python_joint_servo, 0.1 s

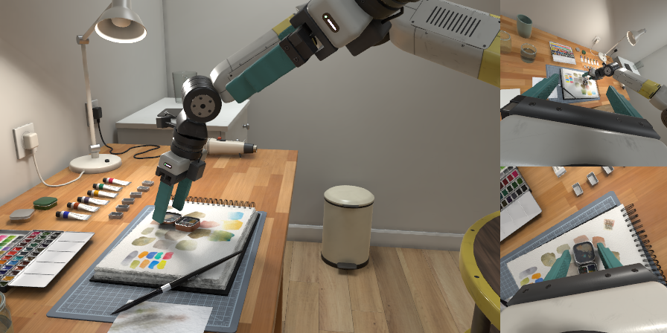R joints 31 61 31 71 122 -41 38, 796 -336 56, 33 -10 -94, -29 -96 0, 62. L joints -8 -5 -3 136 93 24 87, 551 15 400, 67 -55 -50, -39 -83 40, 110. Camera 498 542 445, 13 -94 -30, -99 -14 0
right.servo_j([0.536, 1.070, 0.547, 1.241, 2.124, -0.712, 0.661])
right.gripper.move(0.062)
left.servo_j([-0.137, -0.084, -0.044, 2.368, 1.629, 0.411, 1.513])
left.gripper.move(0.110)

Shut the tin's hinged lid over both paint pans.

right.servo_j([0.533, 1.080, 0.538, 1.240, 2.114, -0.698, 0.671])
left.servo_j([-0.137, -0.084, -0.044, 2.368, 1.627, 0.411, 1.514])
